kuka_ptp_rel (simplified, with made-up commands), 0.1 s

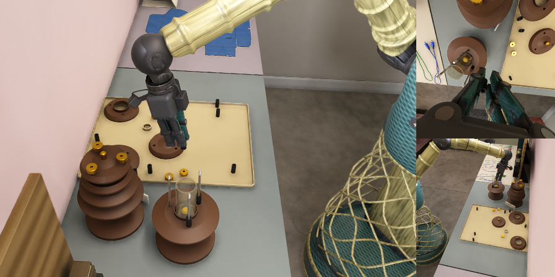R joints 134 -3 -8 68 16 -77 33, 885 -211 1103, -16 14 -98, -67 -74 0, 13. Torso joints 602. Base. Camera 1189 420 1765, -39 -62 -69, -87 49 5

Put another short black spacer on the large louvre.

PTP_REL {A1 -2.12, A2 -0.43, A3 0.06, A4 -4.05, A5 0.69, A6 -1.42, A7 2.44}
GRIP(9.0)
